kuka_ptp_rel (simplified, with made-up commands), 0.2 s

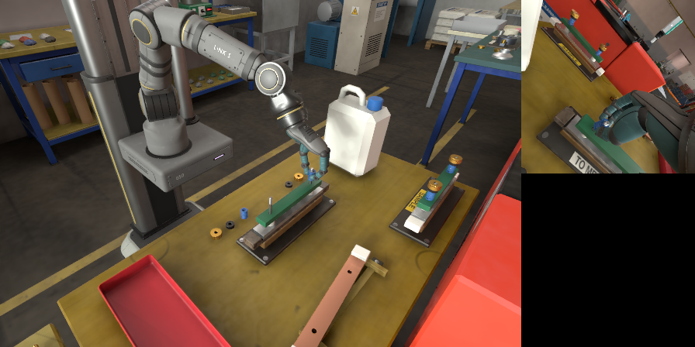R joints 24 23 38 92 -31 35 27, 582 58 107, 0 0 -100, 100 0 0, 8, tips 13 28 104, 20 51 105, 5 47 105. Torso joints 365. Base. Camera 871 -406 497, -56 58 -59, 72 69 0

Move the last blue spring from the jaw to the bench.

PTP_REL {A1 1.05, A2 -1.70, A3 1.41, A4 -2.67, A5 2.79, A6 3.93, A7 -2.59}
GRIP(0.0)
